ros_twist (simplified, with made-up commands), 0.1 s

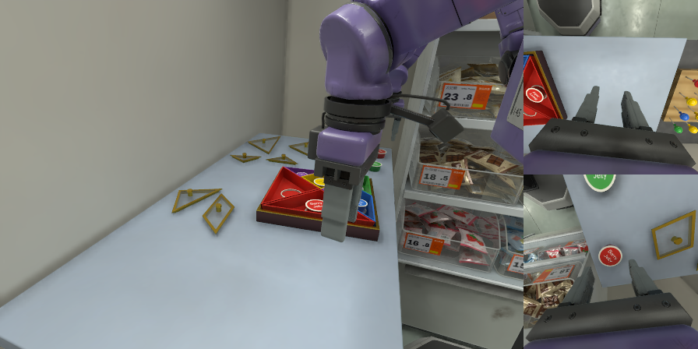R 361 -386 80, 0 -15 -99, 100 0 0, 63. L 420 340 153, 0 0 -100, 18 98 0, 41. Base. Camera 402 675 355, 32 -86 -40, -93 -36 1

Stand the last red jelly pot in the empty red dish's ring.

right_twist: {linear: {x: 0.004, y: 0.000, z: -0.070}, angular: {x: 0.00, y: 0.00, z: 0.00}}
right_gripper: {position: 0.063}
left_twist: {linear: {x: 0.000, y: 0.000, z: 0.000}, angular: {x: 0.00, y: 0.00, z: 0.00}}
left_gripper: {position: 0.041}
cmd_vel: {linear: {x: 0.000, y: 0.000}, angular: {z: 0.00}}
